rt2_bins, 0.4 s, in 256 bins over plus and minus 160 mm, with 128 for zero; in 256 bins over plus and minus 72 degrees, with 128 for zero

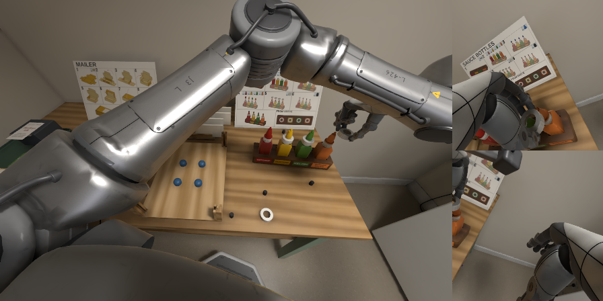R 538 -439 247, 0 0 -100, 100 0 0, 104, tips 9 -10 133, 25 112 135, 6 113 135, -11 113 131. L 605 -223 206, -1 0 -100, -87 -50 1, 34, tips 14 -24 134, 26 -74 135, 7 -73 135, -12 -47 60. Base. Camera 129 22 530, 62 22 -75, 33 -94 0

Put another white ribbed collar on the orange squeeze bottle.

0 128 128 128 128 128 128 0 128 128 128 128 128 128 128 128 128 128 128 128 153 136 123 128 128 144 207 128 128 128 128 128 128 128 128 128 128 128 128 128 128 128
